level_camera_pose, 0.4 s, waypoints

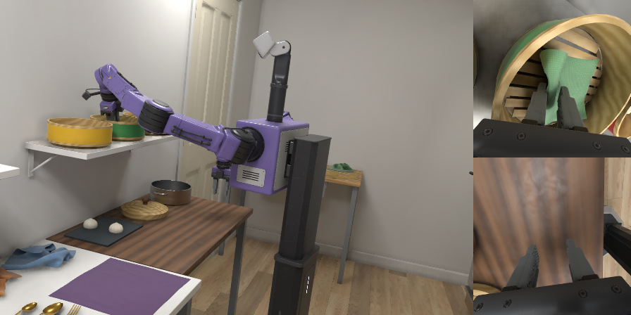R -15 551 2037, 1 100 0, 95 0 -30, 44. L -443 243 1678, 6 91 40, 12 -41 91, 21. Base. Camera 1457, 2 18 98, 99 -11 0
R496638759501600500595500470044 L389561670506591540512459591021 B500500500

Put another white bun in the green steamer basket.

L389560667500597524514476596022
